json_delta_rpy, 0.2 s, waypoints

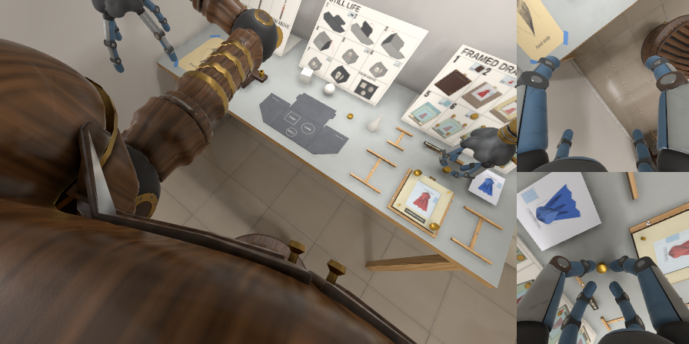R 739 -456 49, 0 0 -100, -16 99 1, 44, tips 0 -32 179, 32 0 179, 0 32 179, -32 0 179. L 501 639 318, 0 0 -100, 0 -100 0, 195, tips 0 110 179, 110 0 179, 0 -110 179, -110 0 179. Base. Camera 92 27 742, 38 20 -90, 45 -89 0

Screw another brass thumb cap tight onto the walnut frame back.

{"right": {"position": {"x": 0.9, "y": -1.4, "z": -15.5}, "rotation": {"roll": -0.2, "pitch": -0.2, "yaw": -0.3}, "thumb": {"thumb_x": 0.0, "thumb_y": -0.1, "thumb_z": 0.0}, "index": {"index_x": 0.1, "index_y": 0.0, "index_z": 0.0}, "middle": {"middle_x": 0.0, "middle_y": -0.1, "middle_z": 0.4}, "ring": {"ring_x": -0.1, "ring_y": 0.0, "ring_z": 0.0}}, "left": {"position": {"x": -0.1, "y": 0.1, "z": -0.1}}, "base": {"forward": 0.0, "left": -0.1, "turn_left": 0.0}}
